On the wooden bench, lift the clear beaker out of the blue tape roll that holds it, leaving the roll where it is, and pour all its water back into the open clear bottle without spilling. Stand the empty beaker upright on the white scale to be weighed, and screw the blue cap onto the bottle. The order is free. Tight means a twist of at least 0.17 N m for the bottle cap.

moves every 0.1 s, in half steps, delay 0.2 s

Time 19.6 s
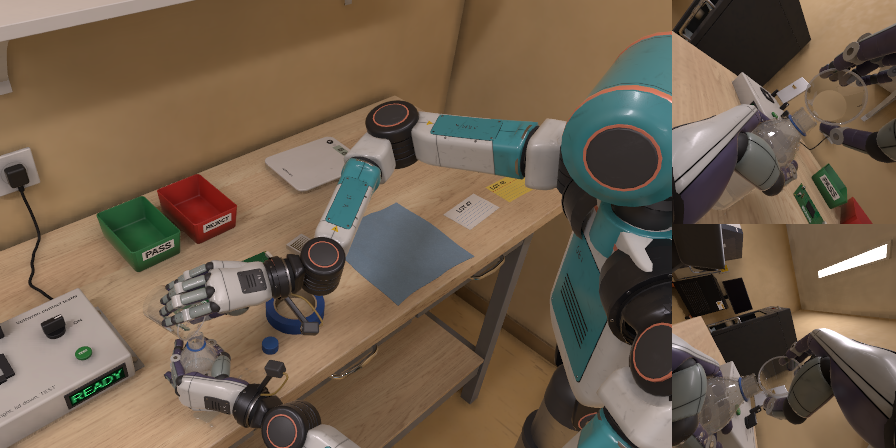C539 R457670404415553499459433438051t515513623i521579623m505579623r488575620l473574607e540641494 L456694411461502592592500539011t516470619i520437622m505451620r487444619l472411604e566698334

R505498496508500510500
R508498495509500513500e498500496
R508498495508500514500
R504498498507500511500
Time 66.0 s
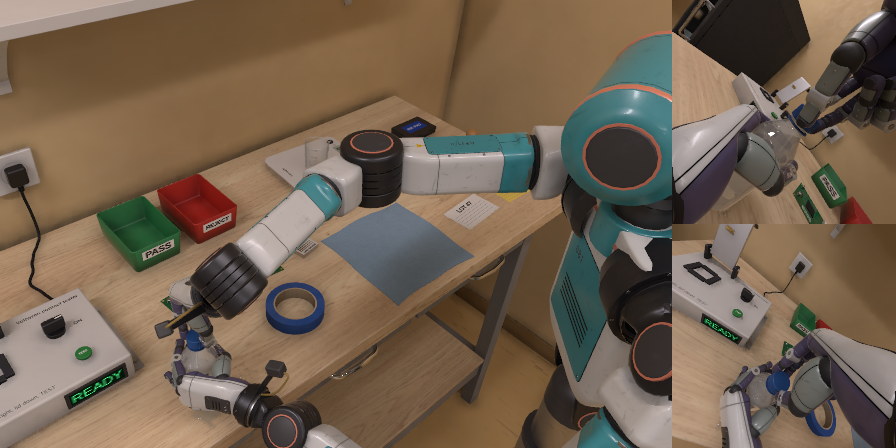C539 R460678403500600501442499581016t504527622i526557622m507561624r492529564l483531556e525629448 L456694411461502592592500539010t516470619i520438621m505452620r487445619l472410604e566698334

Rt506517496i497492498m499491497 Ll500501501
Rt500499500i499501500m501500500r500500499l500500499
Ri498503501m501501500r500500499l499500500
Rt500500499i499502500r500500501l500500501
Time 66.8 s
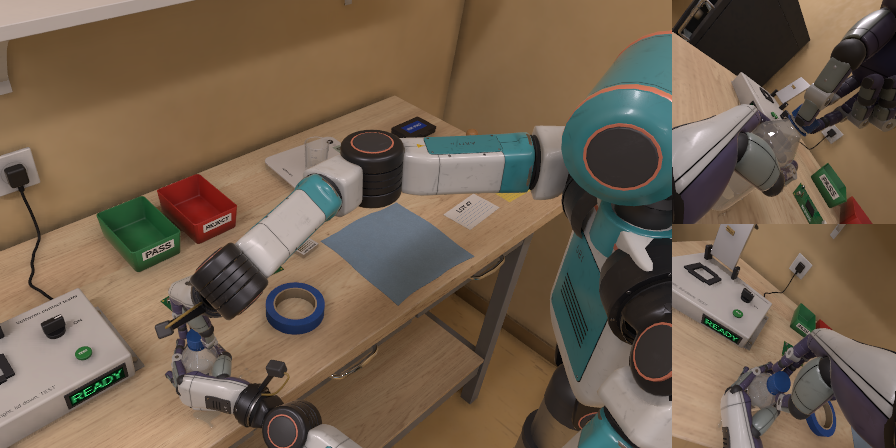C539 R460678403499600501442499581022t503524622i527559622m507564625r492529565l483531556e525629448 L456694412461501592592501539010t516470619i520438621m505452620r487445618l472411604e566698334

Rt510496500i498511500m499509498r499501505l500500509 Ll500495498
Rt506495500i498510500m500508499l500501510
Rt503496500i498507499m500506500r500501503 Ll501500500
Rt501498500r500501503l500501506
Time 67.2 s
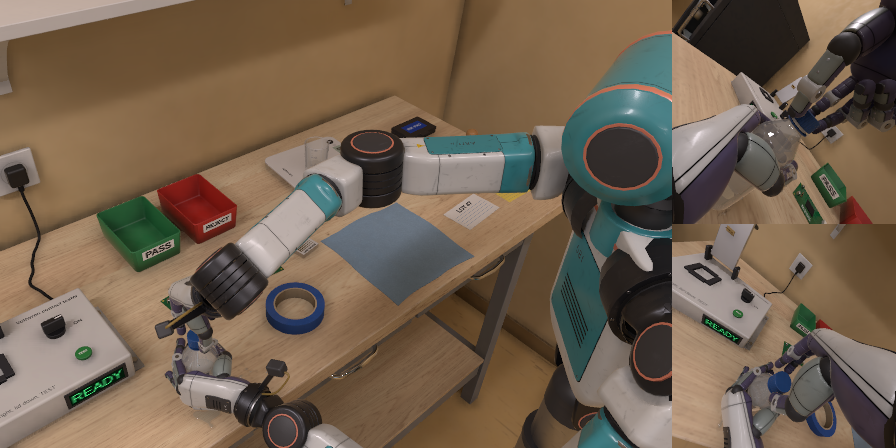C539 R460678403499600500442499581036t513520622i525571624m506572623r491530571l482531563e525629448 L456694412461502592592501539010t516470619i520438621m505452620r487444619l472409604e566698335

Rt501501500r500501503
R502500501500498500500r500501503
R504500500498466499500l501501502
R508500498498424499500r500500502
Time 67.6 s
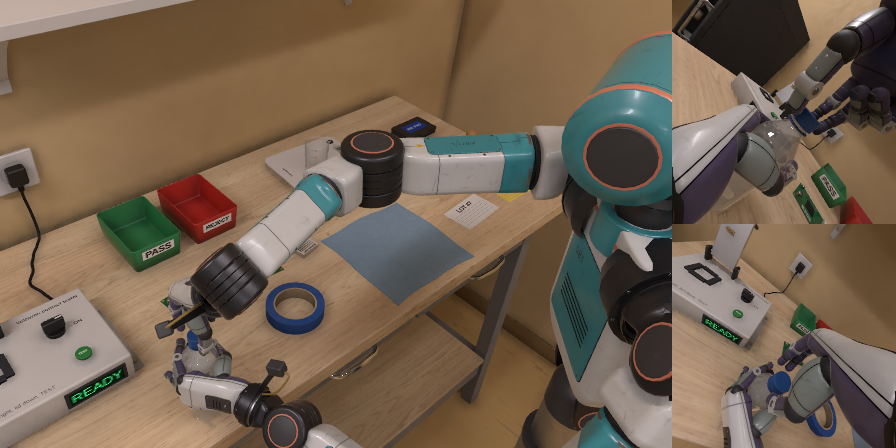C539 R460678403499600500442499581043t515518622i524576623m506576623r492531576l482531569e525629448 L456694412461502592592501539010t516470619i520438621m505452620r487445619l472410604e566698335

R507498500498404499500e510490601 Ll500501501
R504498500498400499500
R501498498500400500500
R501500498500402500500
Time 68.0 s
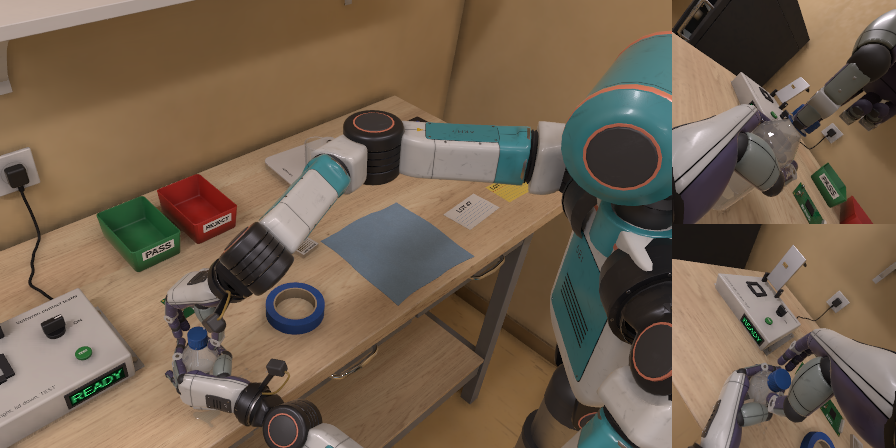C539 R461678403500600500407500538043t515519622i524576623m506576623r492532578l482532570e527629463 L456694412461502592592501539010t516470619i520438621m505452620r487445619l472410604e566698334

R501498498499432502500
R501498498497474501500 Ll500502501
Re501494503
R500498500500500500500
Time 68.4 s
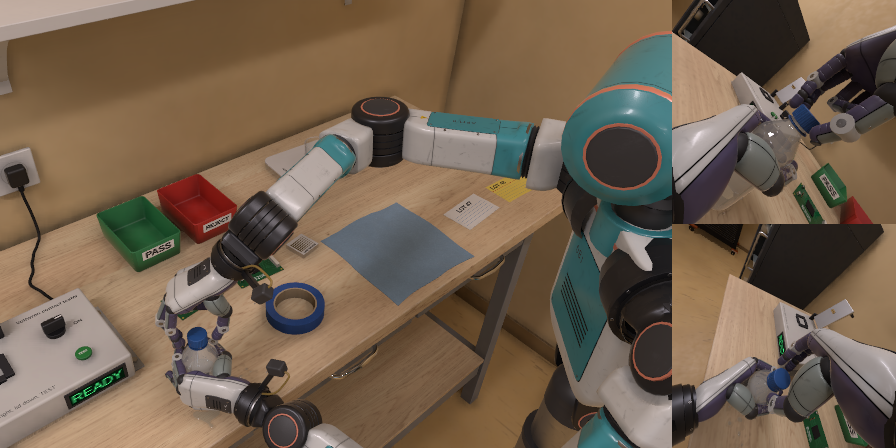C539 R461678403500600500402500481043t515519622i524576623m506576623r492531578l482532570e530630478 L456694412461502592592501539010t516470619i520438621m505452620r487444619l472411604e566698334

hold
hold
hold
hold
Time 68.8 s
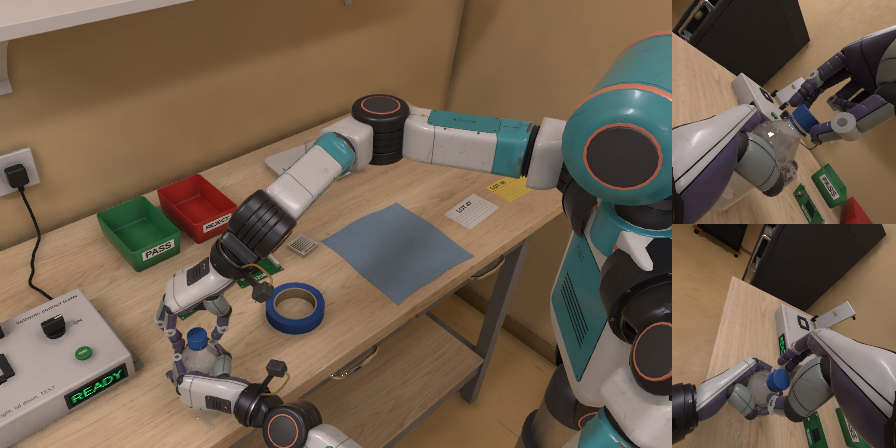C539 R461678403500600500402500480043t515519622i524576623m506576623r492531578l482532570e530629478 L456694412461502592592501539010t516470619i520438621m505452620r487445619l472412605e566698335

R504500500
hold
hold
R500498500
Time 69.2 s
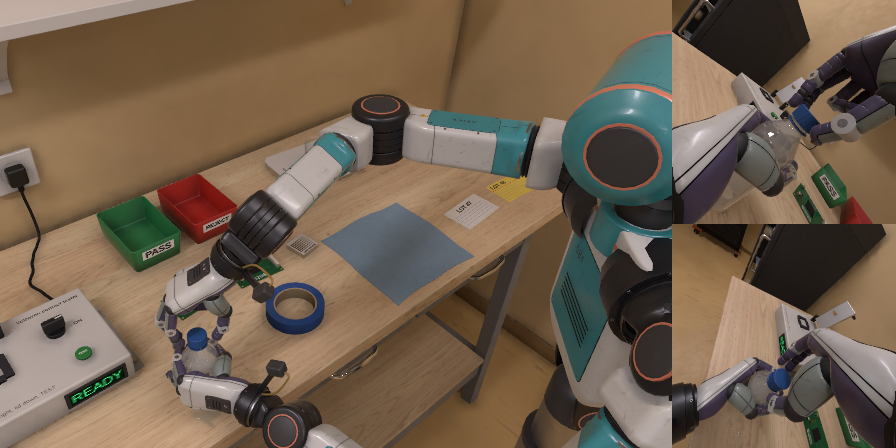C539 R461678403500600500402500480043t515519622i524576623m506576623r492531578l482532570e530629478 L456694412461502592592501539011t516470619i520438621m505452620r487445619l472412605e566698335

hold
hold
hold
hold
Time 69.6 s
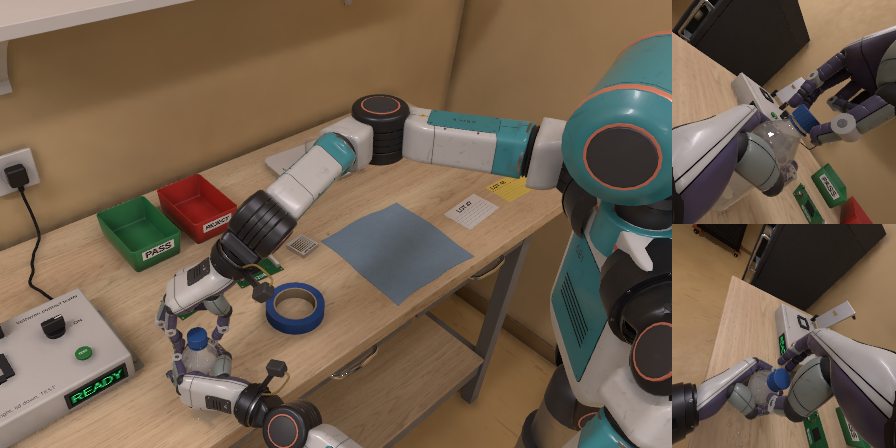C539 R461678403500600500402500480043t515519622i524576623m506576623r492531578l482532570e530629478 L456694412461502592592501539011t516470619i520438621m505452620r487445619l472412605e566698335

hold
Rt500504500i500497500m500496500
R500498500t500505500i500496500m500495500
Ri500496500m500495500
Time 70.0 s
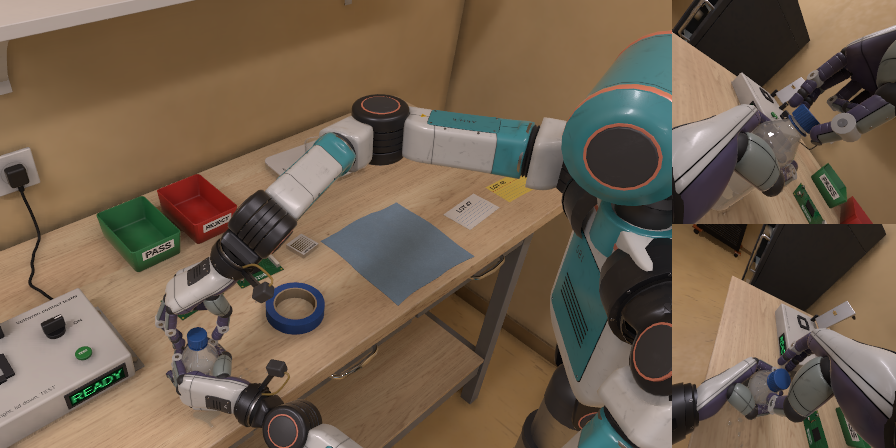C539 R461678403500600500402500480042t515519622i524576623m506576623r492531578l482532570e530629478 L456694412461502592592501539011t516470619i520438621m505452620r487445619l472412605e566698335

Rt500504500i500496500m500495500
Rt500504500i500497500m500495500
Rt500504500i500496500m500495500
Rt500504500i500497500m500495500
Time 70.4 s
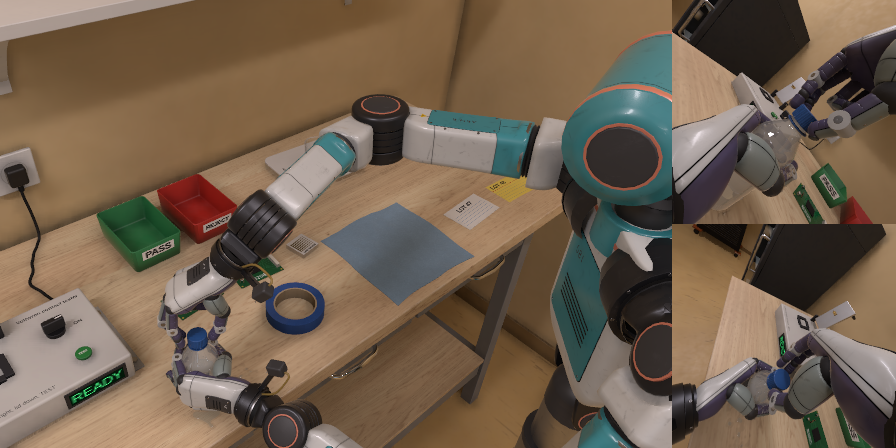C539 R461678403500600500402500480031t515524622i524571623m506569623r492531578l482532570e530629478 L456694412461502592592501539011t516470619i520438621m505452620r487445619l472412605e566698335

Rt500499500i500496500m500495500
Ri500496500m500500499
R500500500
Ri500496500
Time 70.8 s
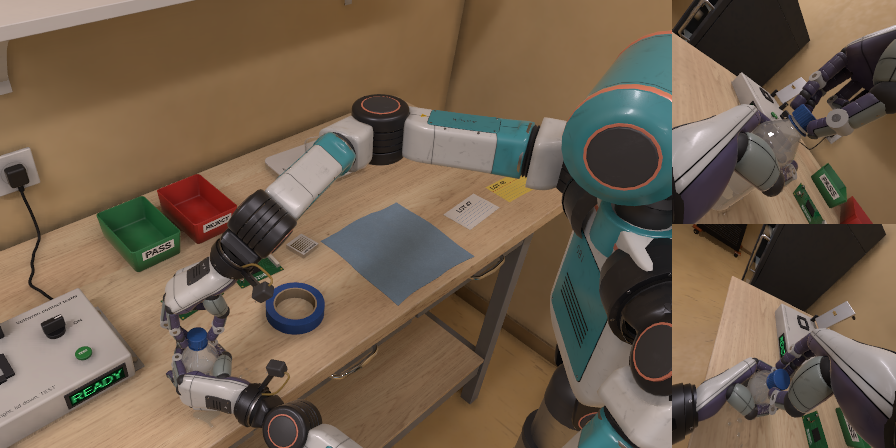C539 R461678403500600500402500480026t515525622i524567623m506566624r492531578l482532570e530629478 L456694412461502592592501539011t516470619i520438621m505452620r487444619l472412605e566698335

Ri500497500
Rt501511497i499496499m500495499r500499498l500500499
Rt502519495i499493498m500492498r500499496l501499496
Rt501514496i499494498m500494498l502499496
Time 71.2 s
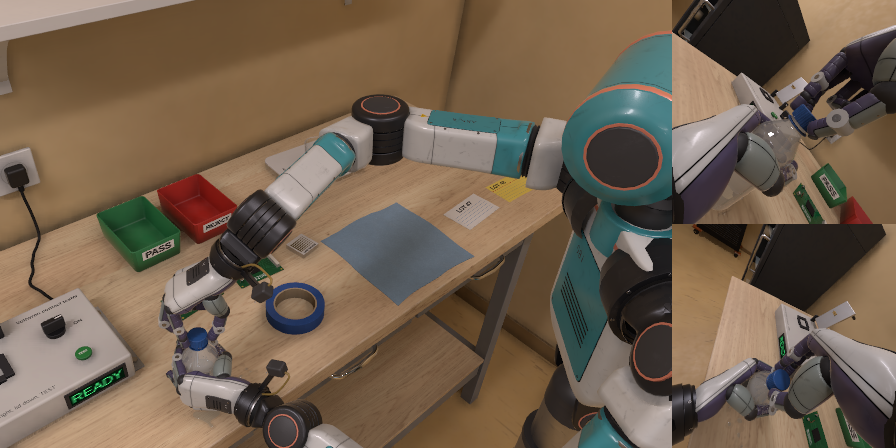C539 R461678403500600500402500480026t515524622i524564623m506566622r492531578l482532570e530629478 L456694412461502592592501539011t516470619i520438621m505452620r487445619l472412605e566698335

Rt501516495i499492498m500493497r500499496l502500496 Ll501502500
Rt501518494i498490498m499491497r500499496l502500496
R500500500t501520493i498490497r500499496l501499496 L500500500l501500500
R499498502r500499496l501499496 L501498503l500496499
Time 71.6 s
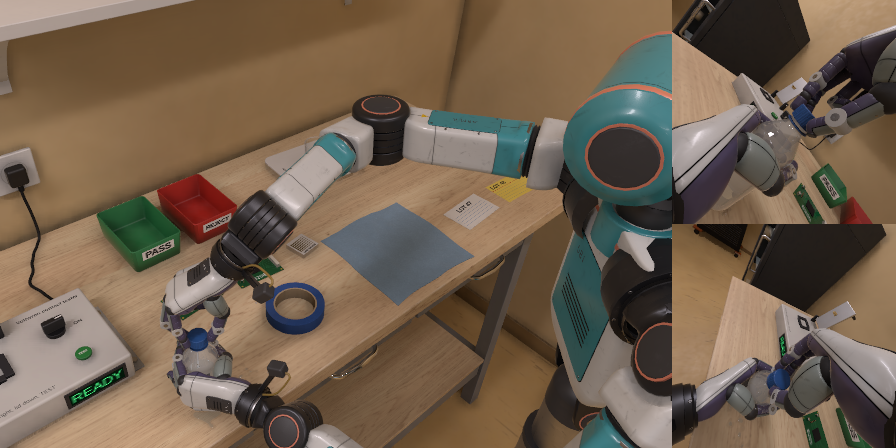C539 R461678402500600500402500480022t515527622i524564623m506565622r492530574l483531565e530629478 L456694411461502592592501539010t516470619i520438621m505452620r487445619l472414605e566698334

Rr500499496l501499496
Rm500491496r500499496 Ll500499500
Rr500499496l500500498
R503498499500508500500t503525491i499488498m500489496r500499496
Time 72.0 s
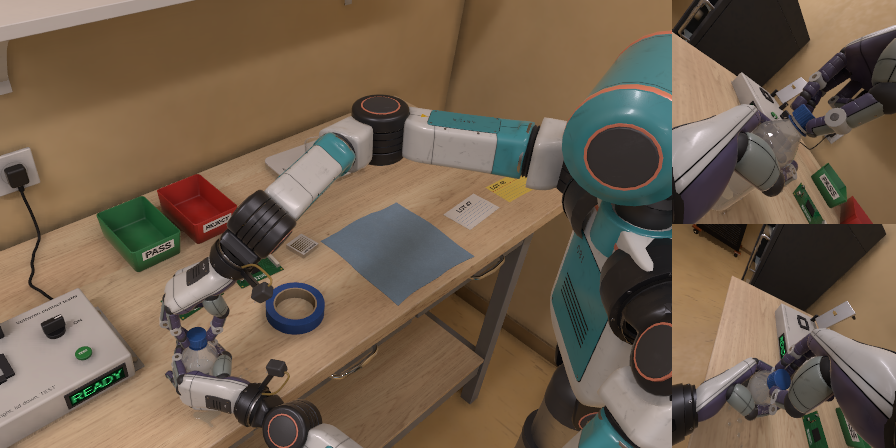C539 R461678403500600500402500480022t515527622i523564622m505565622r492529569l484530560e530629478 L456694412461502592592501539011t516470619i520438621m505452620r487445618l472410604e566698335

R503498499500522500500t503526490i499488497m500488495r500500496l500501499
R501498498500532500500l500501499 Ll500502500
R500500500500534500500
R500500500500528500500t506527489i498488497m500487495r500500497 Ll500499500
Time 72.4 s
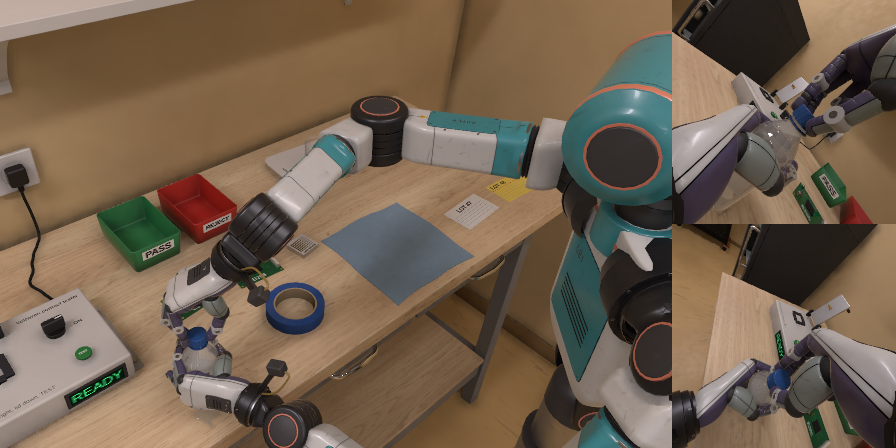C539 R461678403500600500400500491021t514528622i524563623m506565622r492528566l483530557e530629477 L456694412461502592592501539011t516470619i520438621m505452620r487445618l472411604e566698334

R501498503500520500500t508531486i497487496m499485493 L500498500l500495499
R502498501500514500500t510534484i497485495m499482492
R502500501500512500500t511535483i497484494m499481491r499501498 Ll501500500
R502500501500512500500i497484495
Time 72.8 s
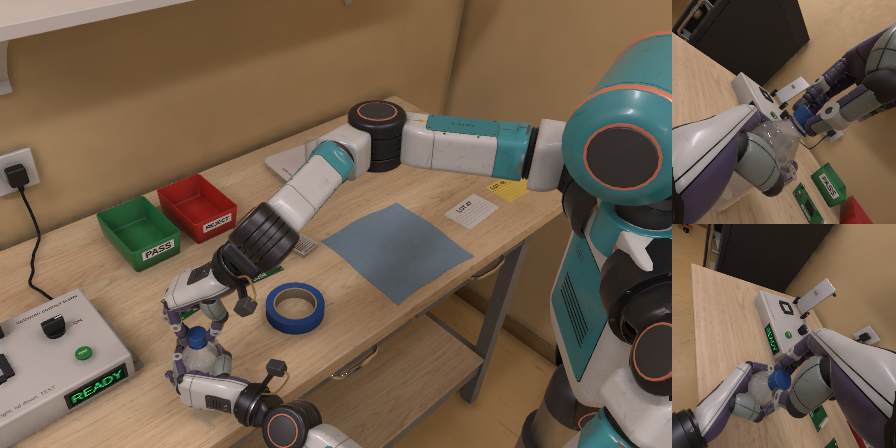C539 R461678403500600499401500510020t510529621i524562623m506566623r492528564l483531557e529629473 L456694412461502592592501539011t516470619i520438621m505452620r487445618l472409604e566697334

R502498501500512500500t509536483i497482495m498480492
R502498501501512498500
R502500501501512498500t511537482i496481494m498478491r500500499
R502500501500512500500
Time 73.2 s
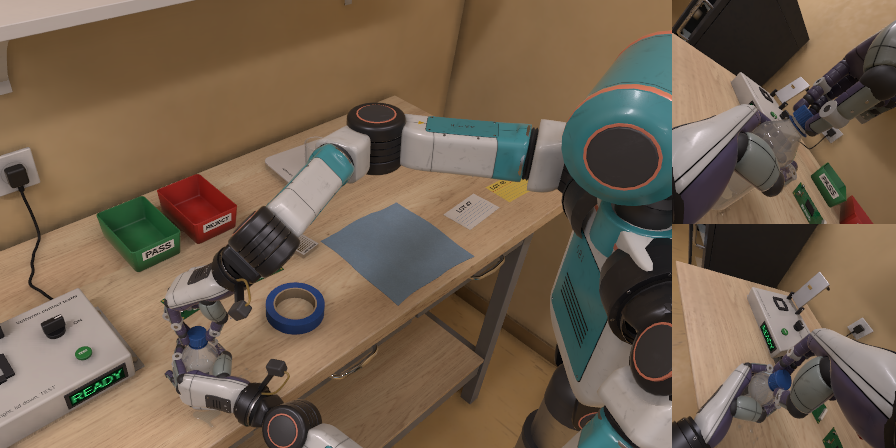C539 R461678403500600499402500518019t508529621i525561623m506566623r492529564l483531556e528629471 L456694412461502592592501539010t515470619i520438621m505452620r487445618l472410604e566697334

R502500501500512500500t512539482i496480493m499476490
R502500501501512498500e497492489
R502500501501512498500
R502500501500510500500t514541481i493481493m497474489
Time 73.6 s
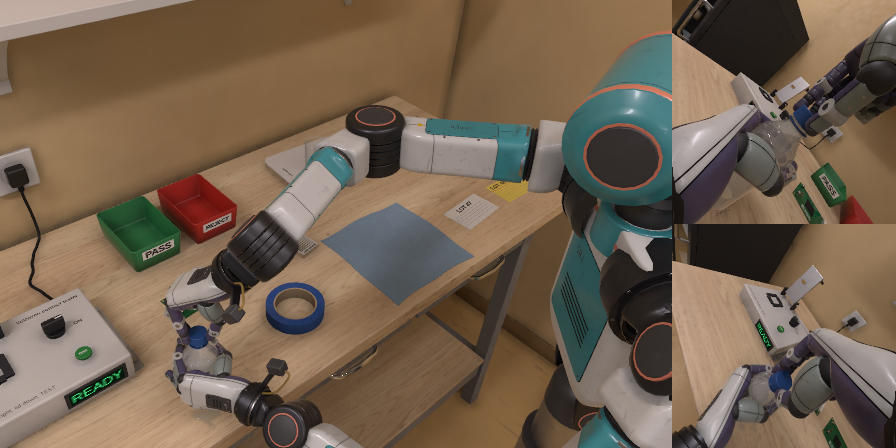C539 R461678403500600499404500527018t506529621i526559622m507566624r492529564l483531556e528629469 L456694412461502592592501539010t515470619i520438621m505452620r487445618l472410604e566698334

hold
L499500497
hold
hold
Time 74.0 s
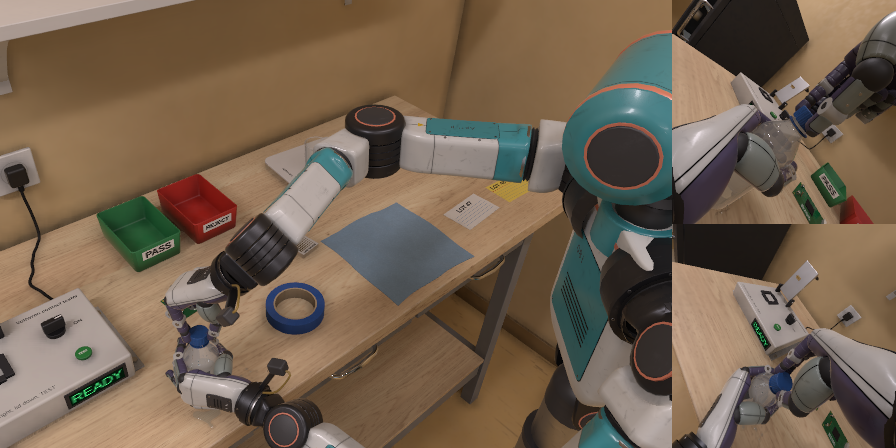C539 R461677403500600499405500532018t503528622i522558622m508564624r492529564l483531556e527628467 L457694412461502592592501539010t515471619i520438621m505452620r487444618l472410604e566698335

hold
hold
Rt517543480
hold
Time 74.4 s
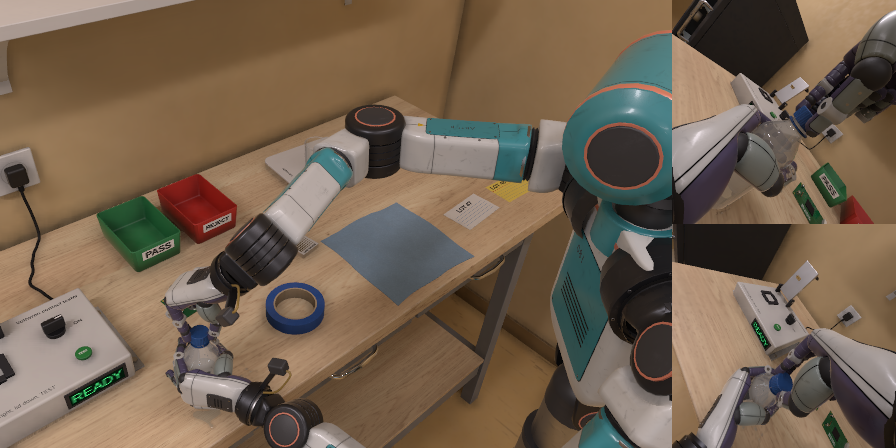C539 R461677403500600499405500532018t503527622i521558622m508564624r492529564l483531556e527628467 L457694412461502592592502539010t515471619i520438621m505452620r487445618l472410604e566698335

hold
Rt509512500i500504501m497491499
Ri499506501m497486495
Ri498506501
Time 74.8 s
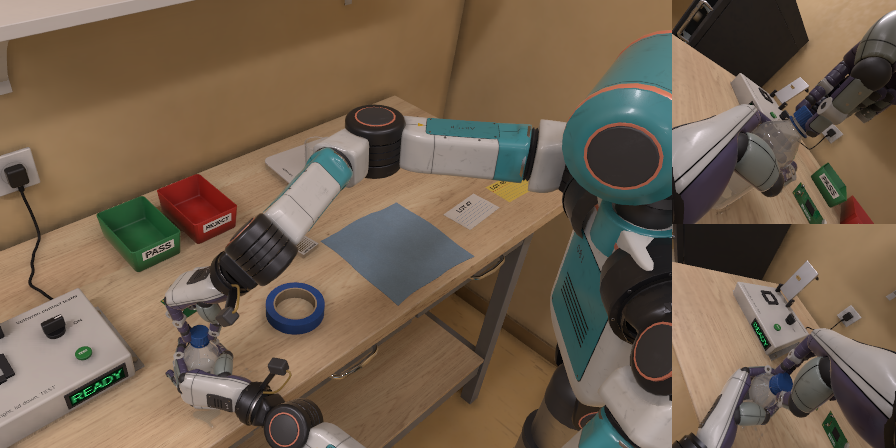C539 R461677403500600499405500532019t503527622i521558622m508564624r492529564l483531556e527628467 L457694412461502592592502539010t515471619i520438621m505452620r487445618l472410604e566698335

Rt507512499i497507501
Rt506513498i498506500m499487495
Ri500506500 L498500499
Rt503513498i502506500 L498500499
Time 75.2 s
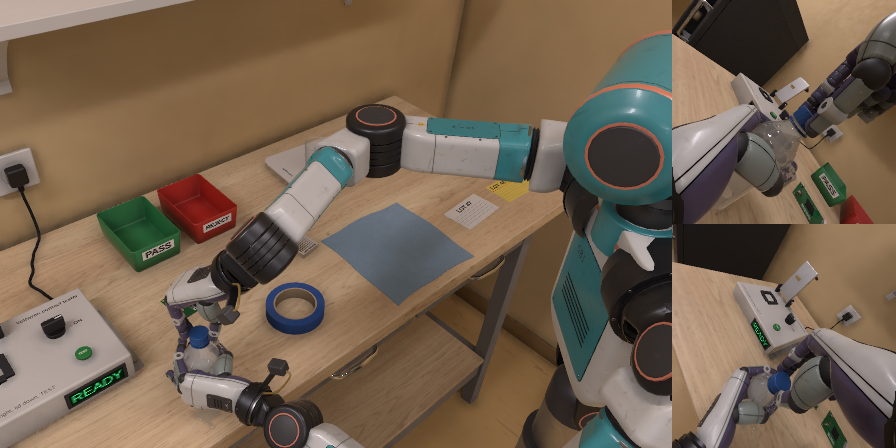C539 R461677403500600499405500532024t505527624i519567623m505564625r492529564l483531556e527628467 L457694412461502592592501539010t515470619i520438621m505452620r487444619l472410604e566698335

hold
Ll500501501
hold
hold
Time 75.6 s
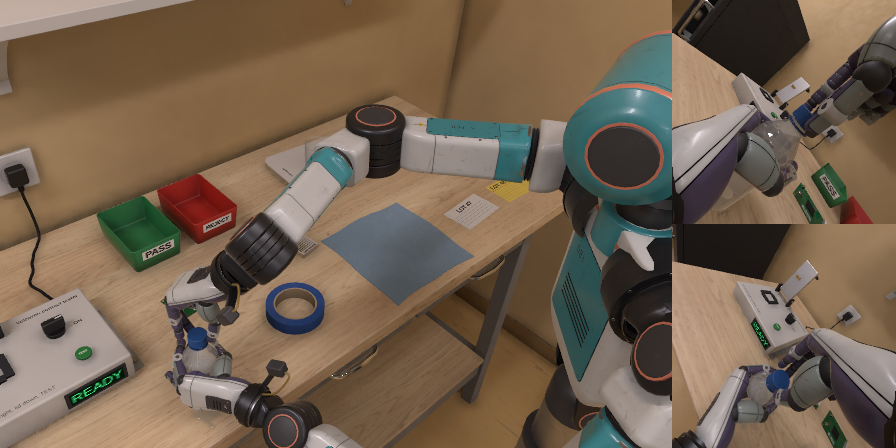C539 R461677403500600499405500532025t507528624i520573624m504563625r492529564l483531556e527628467 L456694412461502592592501539010t516471619i520438621m505452620r487445618l472410604e566697335

hold
hold
Ll500502500
hold
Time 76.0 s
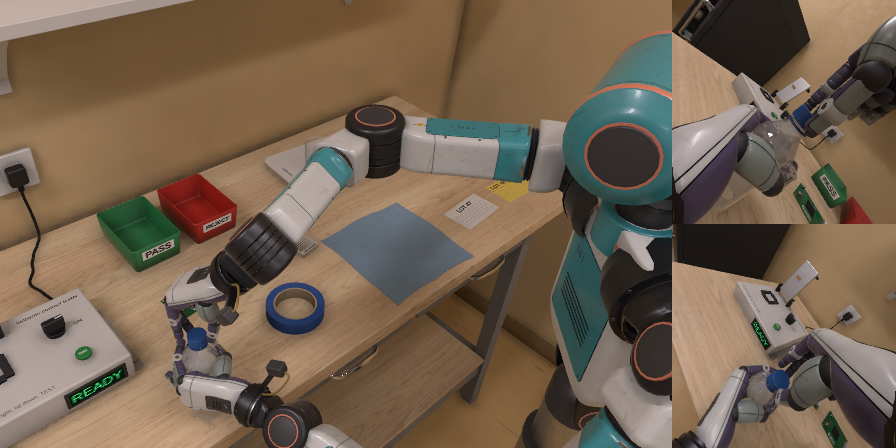C539 R461677403500600499405500532025t507528624i521574624m504563625r492529564l483531556e527628467 L456694411461502592592501539010t516471619i520438621m505452620r487445618l472411604e566698335

Ll500499500
Ll500495499
hold
Ll501500500
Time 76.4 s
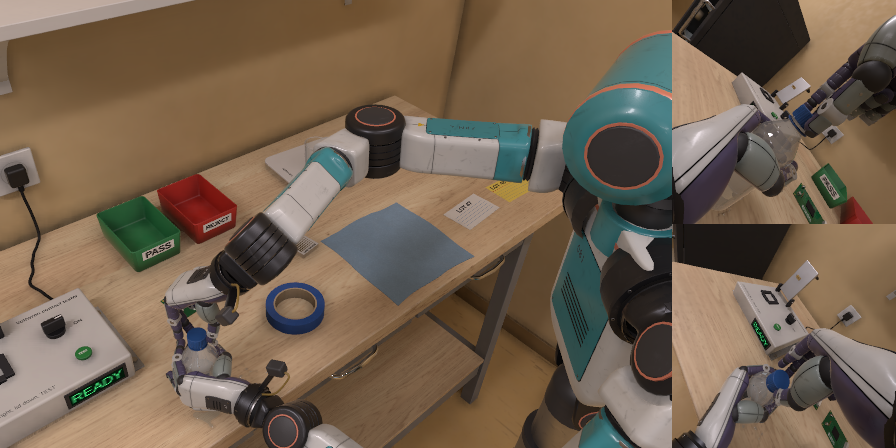C539 R461677403500600499405500532025t507528624i521574624m504563625r492529564l483531556e527628467 L456694411461502592592501539010t516471619i520438621m505452620r487445618l472411604e566698335

hold
hold
hold
hold
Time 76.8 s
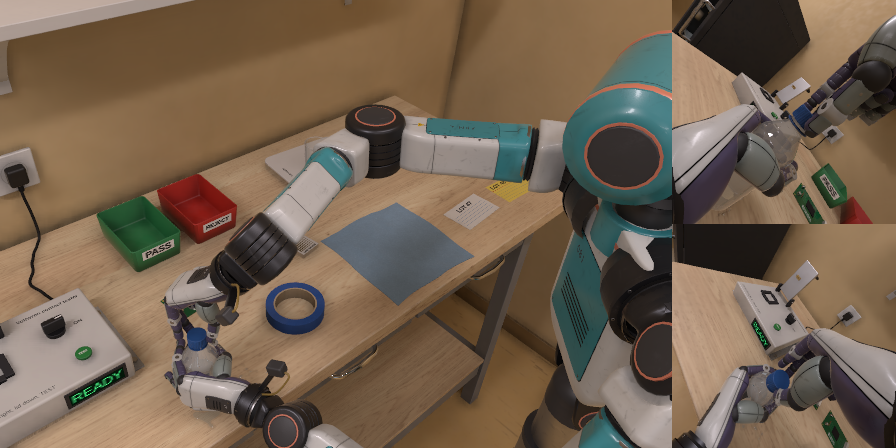C539 R461677403500600499405500532025t507528624i521574624m504563625r492529564l483531556e527628467 L456694411461502592592501539010t516471619i520438621m505452620r487445618l472410604e566698335

Rt501506499i500501500m500494498 Ll500501501
Rt500499500i500499500m500499500r500500501l500500501
Ri500501500m500501500r500500501l500500501
Rr500500499l500500499
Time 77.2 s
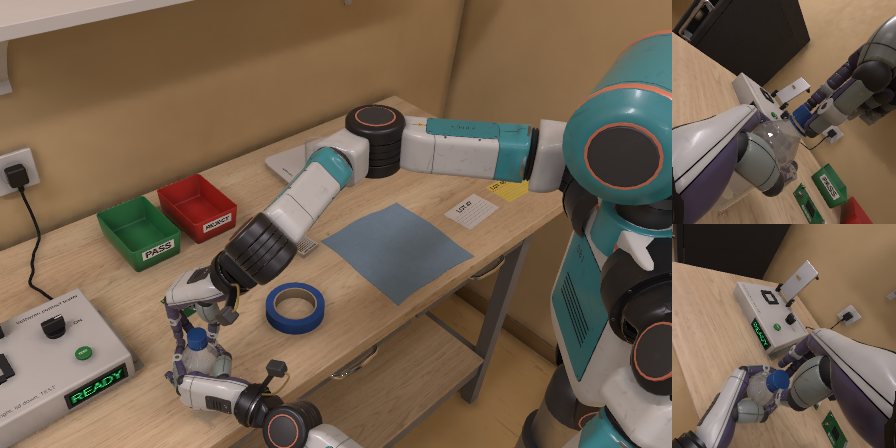C539 R461677403500600499405500532026t507528625i521574624m504564625r492529564l483531557e527628467 L456694411461502592592501539010t516471619i520438621m505452620r487445618l472410604e566698335

Rt500499500i500502500m500501500r500500499l500500499
Ri500502500m500501500 Ll500502500
Rt501495499i499505499m500505499r500500501l500500501
Rt505495498i501504499m501506498r500501506l500500505 Ll500499500
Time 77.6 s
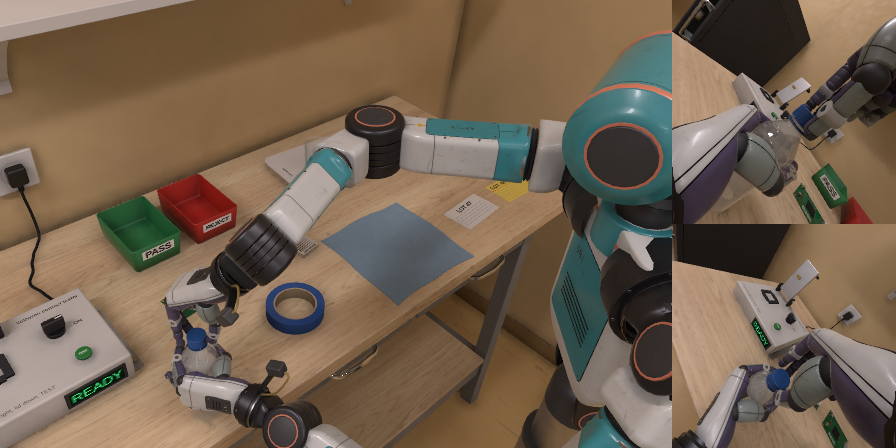C539 R461678403500600499405500532029t506527625i521575624m504565625r492529564l482531556e527628467 L456694411461502592592501539010t516471619i520438621m505452620r487445618l472411604e566698335

Rt506495498i502505499m501507498l500500509 Ll500495498
Rt506496499i503502499m501505499r499502509l500501510
Rt504498500i502499500m501503500r499502508l500501508 Ll501500500
Rt502500500i501497500m501501500l500501506
